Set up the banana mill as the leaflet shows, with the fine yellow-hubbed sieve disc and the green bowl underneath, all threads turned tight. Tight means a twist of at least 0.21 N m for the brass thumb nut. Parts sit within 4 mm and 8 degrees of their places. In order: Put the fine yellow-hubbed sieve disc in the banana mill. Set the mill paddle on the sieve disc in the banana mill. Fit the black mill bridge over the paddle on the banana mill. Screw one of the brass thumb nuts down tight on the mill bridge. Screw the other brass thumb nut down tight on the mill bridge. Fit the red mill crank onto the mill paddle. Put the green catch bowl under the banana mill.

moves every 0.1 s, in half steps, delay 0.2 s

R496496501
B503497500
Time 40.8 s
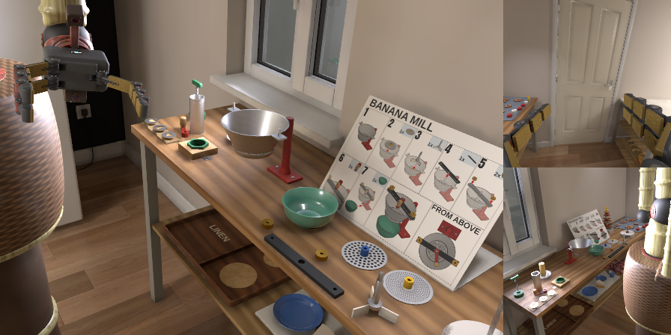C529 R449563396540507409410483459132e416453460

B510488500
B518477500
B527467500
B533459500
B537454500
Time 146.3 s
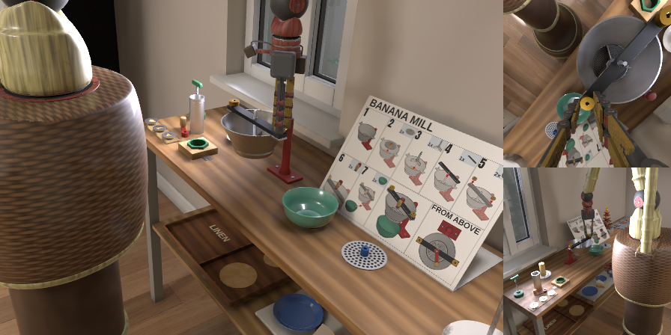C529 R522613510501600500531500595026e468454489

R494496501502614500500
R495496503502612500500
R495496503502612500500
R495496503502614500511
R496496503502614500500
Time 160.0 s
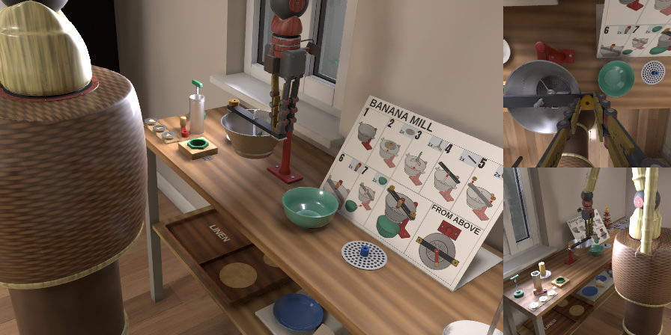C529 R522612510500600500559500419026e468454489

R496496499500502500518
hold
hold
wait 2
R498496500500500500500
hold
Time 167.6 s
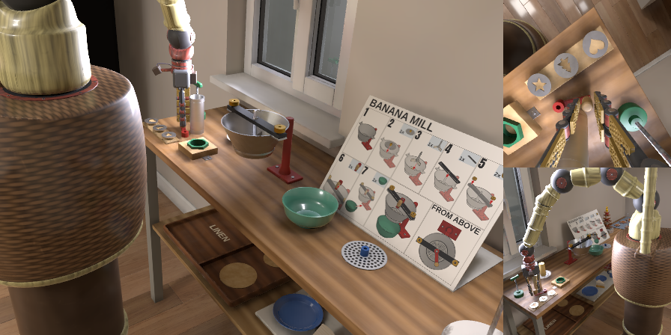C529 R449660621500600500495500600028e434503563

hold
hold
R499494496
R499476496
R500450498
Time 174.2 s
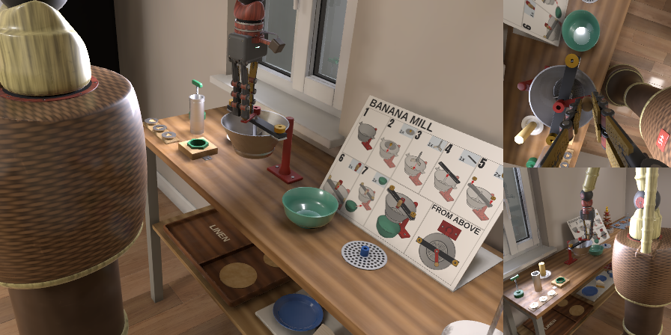C529 R501607517499600500441500419020e454446491

R498514498
R498514498
R500508498500500500520
hold
hold
hold
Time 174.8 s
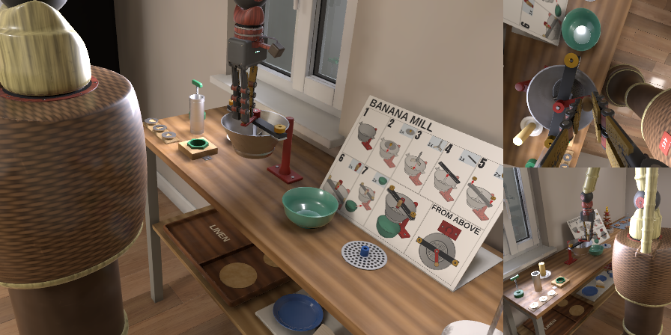C529 R501609517500600501441500419020e456448492

hold
hold
R497492496
R497474496500500498500
R502456491499500496500
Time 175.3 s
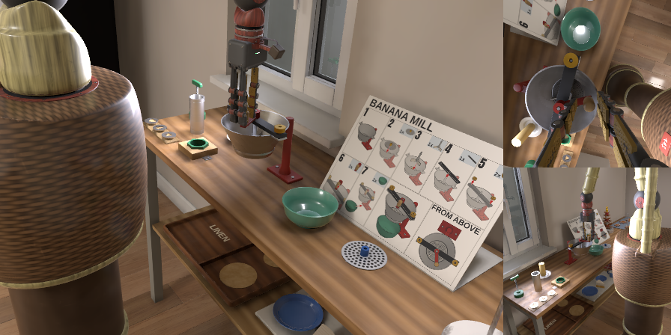C529 R501610517499600500441500419040e457448492

R516454466495500485500
R527466440490500471500
R532482428489500466500
R534494428489500464497
R532506436487502464500
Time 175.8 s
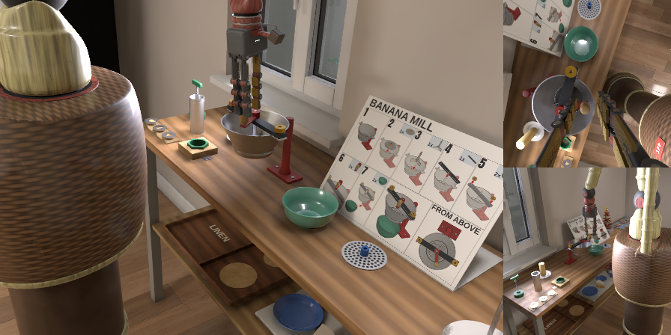C529 R504602510510599497442503419040e449443487

R530518445487502466500
R525528450487500466500
R523542452489500464500
R522552457488500462500
R519552462489500466500e503572504
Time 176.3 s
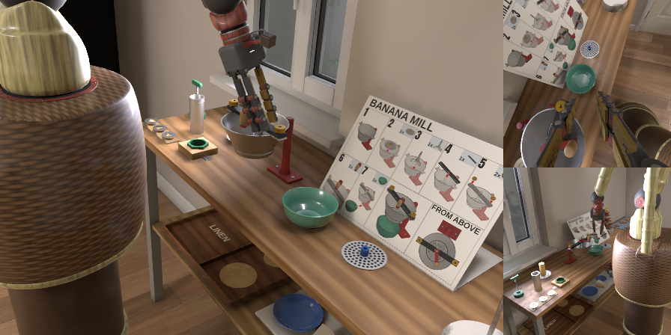C529 R513605494540591487444513418037e433454478

R516546470490500471500
R517544474493500475500
R517548472492500473497
R514550469492500471500e581556539
R512550467492500469500e590572543
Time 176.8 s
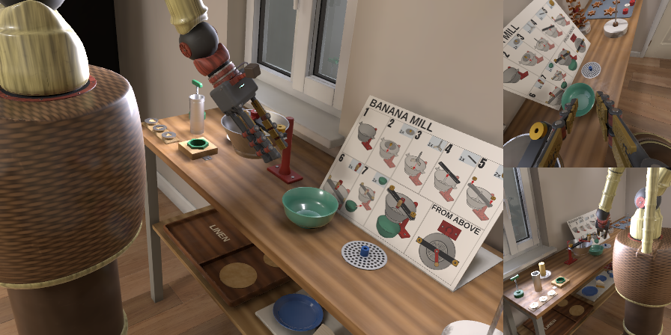C529 R517617486561577480448520417037e434472479

R514552469492500471500
R517558472491500473500
R518556478493500477500
R514550489e564574524
R512534498e553544520
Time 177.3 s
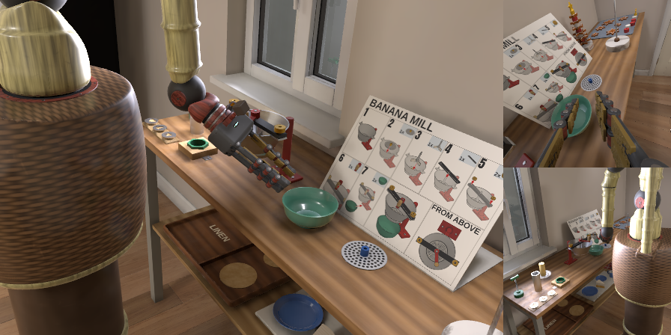C529 R523632477579555475454526415034e454490488

R506516499
hold
hold
hold
hold
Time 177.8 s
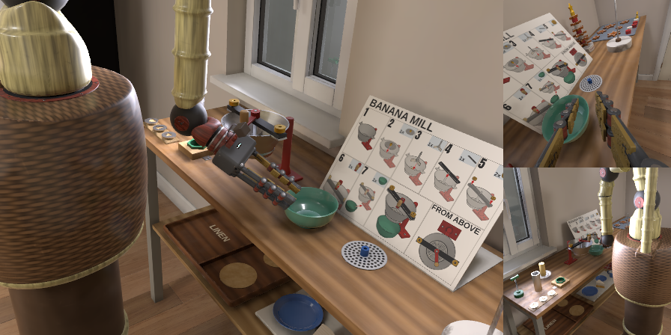C529 R526641476582551474456527415034e464501491

hold
hold
R500496500
hold
hold
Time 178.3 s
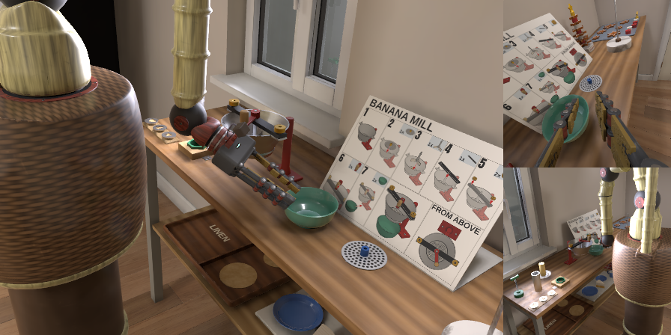C529 R526640476582551474456527415034e464501491

hold
R506512499e522518510
R516526501e539534512
R523538502498500498500
R525540501e546546513
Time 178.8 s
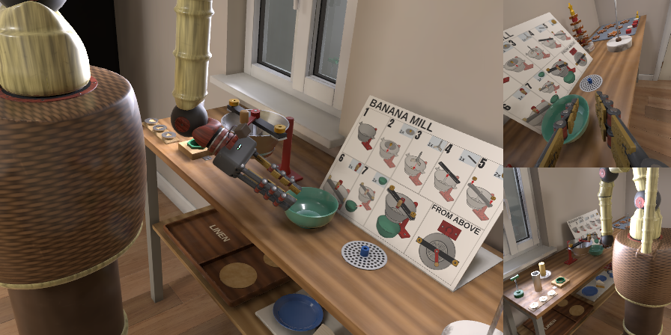C529 R527642476582551474456528415034e466501492

R518540500
R515538501
R513530502
R508522500
R504512501
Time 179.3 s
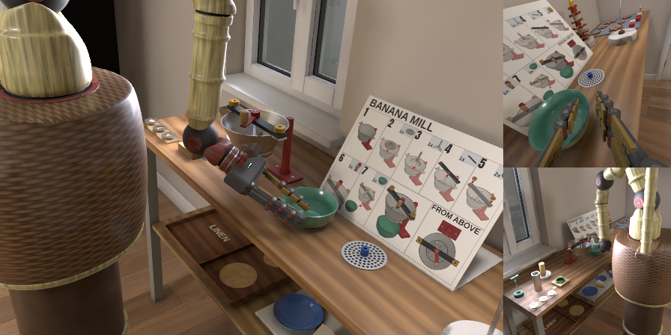C529 R533654477582550473456527414034e475513494

hold
hold
hold
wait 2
R498494498
hold
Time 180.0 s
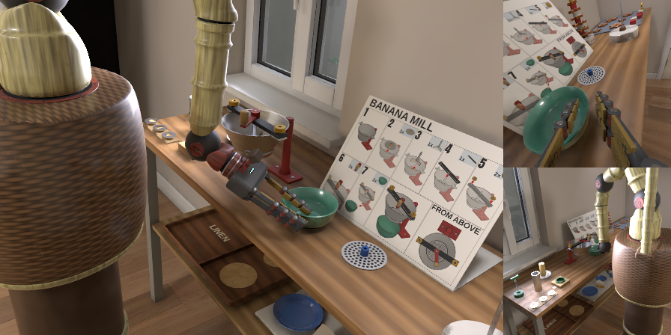C529 R534656477582550474456527414034e476517494

hold
hold
R498498500500500500466
hold
hold
R498496498
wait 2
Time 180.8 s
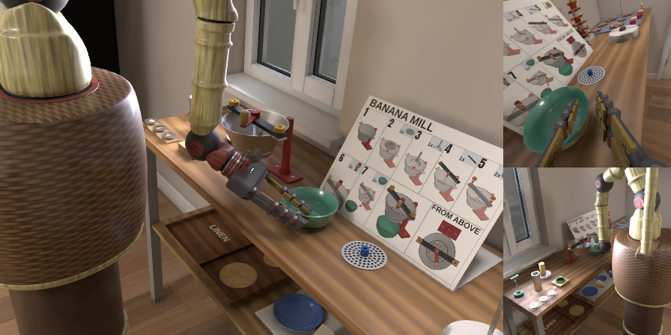C529 R534656477582550474456527414033e476517494

hold
hold
hold
hold
hold
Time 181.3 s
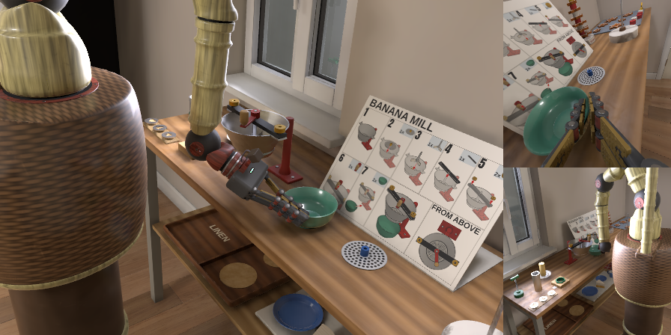C529 R534656477582550473456527414006e476516494

hold
R496488501
R491470504
R475464515
R445476530502504500500
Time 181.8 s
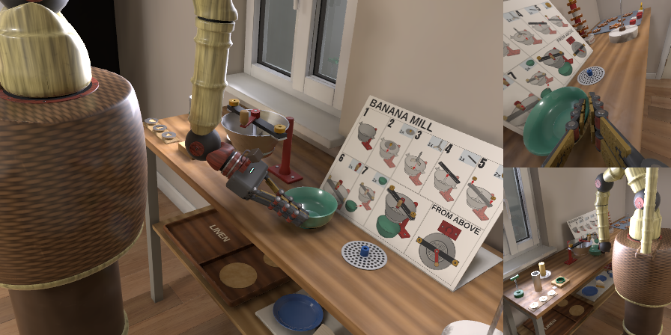C529 R534656477582550473456527414005e476516494

R421492543502506500500
R412498550500506498500
R409502553500506498500
R406502552502506500500
R408500549502504500500
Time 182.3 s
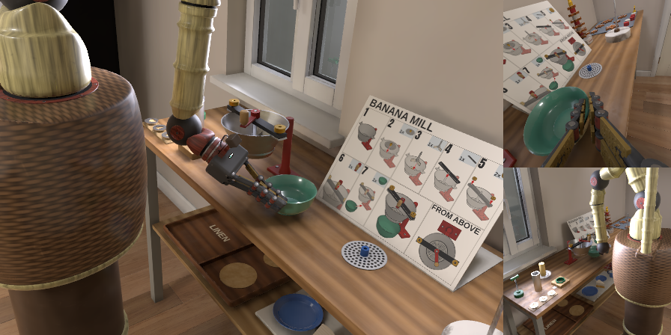C529 R519651485581550471453527416005e467512507

R410500549502504500500
R413502546502506500500
R421502543502506502500
R436502535
R454502524502504502500
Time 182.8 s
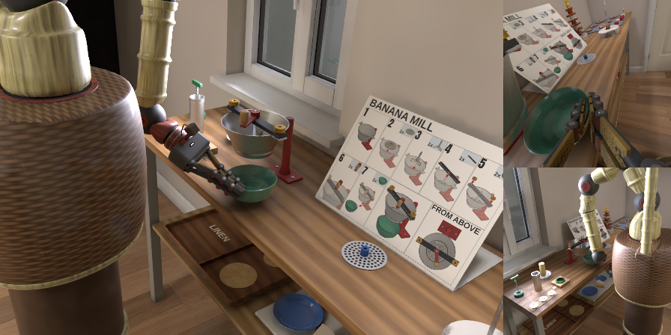C529 R495652498580550467449527418005e445513529

R474500513
hold
hold
hold
hold
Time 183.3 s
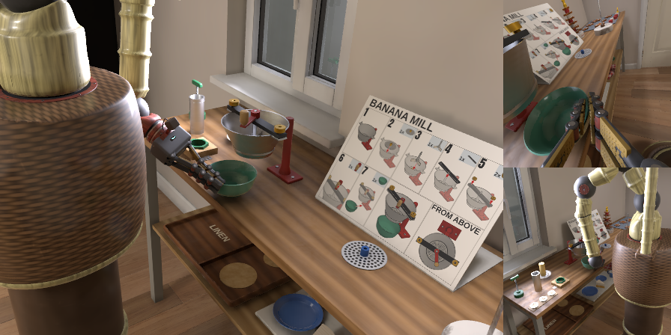C529 R485652504579551465447527420005e434513536

R498496498
R502496502
R520496516
R540498535
R552498545500500500500
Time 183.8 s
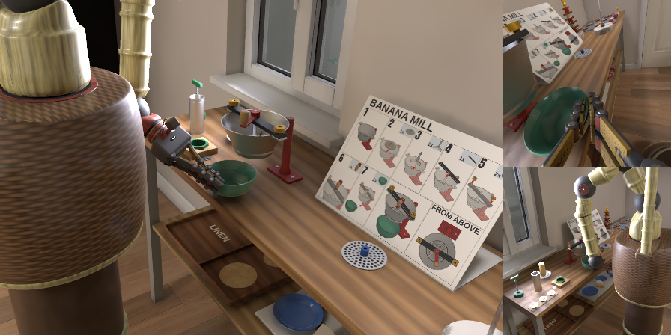C529 R485652504579551465447527420005e434513536

R552498547
R540498537
R526500525
R513502512
R507502505
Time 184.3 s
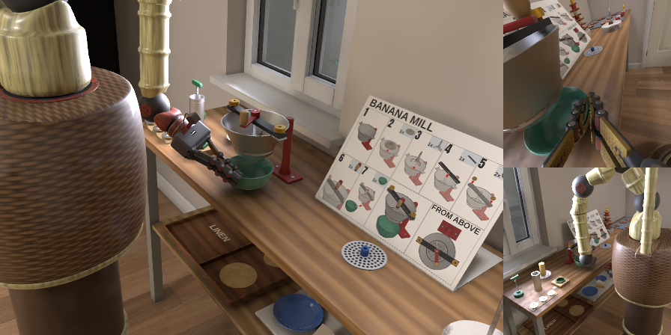C529 R497653515578551464446526420005e441513537

hold
hold
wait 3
R499498496
hold
hold
